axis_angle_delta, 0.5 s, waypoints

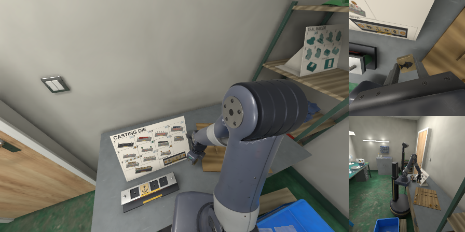R 337 101 102, 0 3 -100, 83 -56 -2, 42. Base. Head 9 45. Camera 21 167 765, 70 11 -71, 16 -99 0

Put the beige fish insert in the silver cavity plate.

position: -5.9 8.3 2.5; rotation: 0.05 0.03 1.00 34.1; gripper: 3.2
base: 0.0 0.0 0.0
head: 0.7 -0.1
